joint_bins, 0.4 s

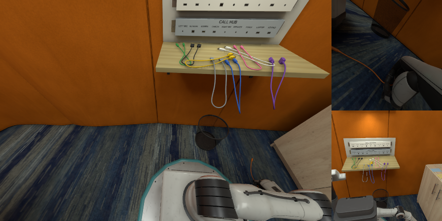R joints 90 90 56 27 68 -155, 187 -555 16, 2 5 -100, 97 24 3, 0, tips 24 58 155, 27 75 157, 9 62 95, -14 58 84, -30 58 76. Torso joints 34. Base. Camera 18 159 1099, 67 5 -74, 7 -100 0

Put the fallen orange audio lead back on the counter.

127 86 176 136 115 127 0 128 128 128 128 128 128 128 129 125 128 129 125 127 129 126 128 128 128 128
